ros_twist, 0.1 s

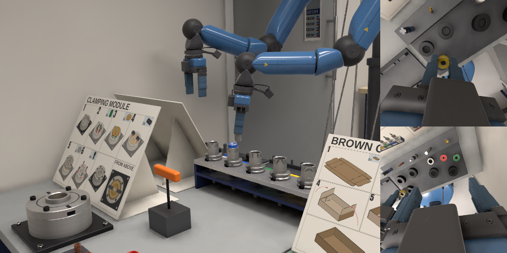R 591 -246 239, 0 0 -100, 0 -100 0, 94. L 520 -74 121, 11 -10 -99, -54 -84 3, 24. Base. Camera 1239 1097 427, -41 -89 -21, -90 43 -5

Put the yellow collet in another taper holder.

right_twist: {linear: {x: 0.000, y: 0.000, z: 0.000}, angular: {x: 0.00, y: 0.00, z: 0.00}}
right_gripper: {position: 0.094}
left_twist: {linear: {x: 0.076, y: 0.238, z: 0.065}, angular: {x: 0.00, y: 0.00, z: 0.48}}
left_gripper: {position: 0.000}
cmd_vel: {linear: {x: 0.000, y: 0.000}, angular: {z: 0.00}}
